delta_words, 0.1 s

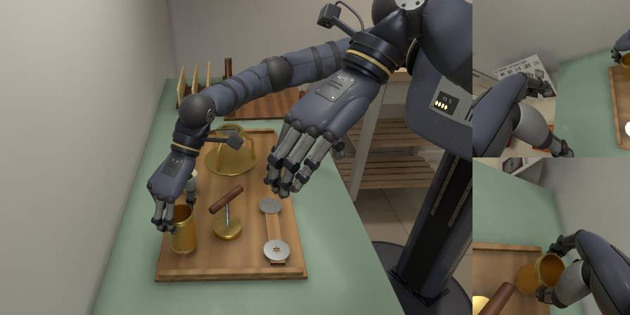R -123 511 503, 0 100 1, -52 0 -86, 51, tips 15 13 125, 24 79 126, 6 79 126, -9 40 60, -21 40 54. L 95 282 375, 0 100 0, 86 0 51, 96, tips 15 12 123, 21 -106 124, 4 -106 125, -13 -107 122, -28 -104 102. Base. Camera 622, -1 58 81, 100 1 0

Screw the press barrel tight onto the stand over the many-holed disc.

R right 13 up 24 away 45 ccw 7 close 15t501521497i499490499m500488498r499501498l500501498 L right 1 up 1 away 1 tipaway 0 B500500500
